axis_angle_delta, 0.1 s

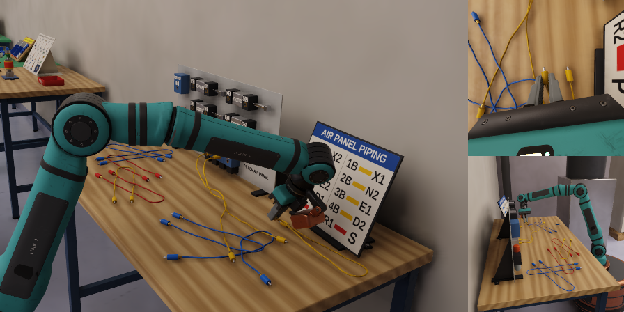R 768 -33 55, -17 52 -84, 95 32 0, 12. Base. Camera 193 -1059 617, 38 87 -32, 92 -38 5

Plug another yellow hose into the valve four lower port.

position: -1.1 1.1 4.4; rotation: -0.15 -0.04 0.99 8.2; gripper: 0.0
base: 0.0 0.0 0.0
